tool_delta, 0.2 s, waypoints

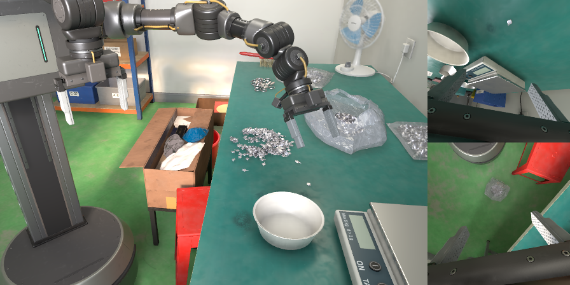R -252 286 653, 0 100 0, 79 0 62, 110. L 267 400 738, 31 75 -58, 88 0 47, 110. Camera 553, 0 49 87, 100 0 0

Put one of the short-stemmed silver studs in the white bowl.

R499499509 L506500506
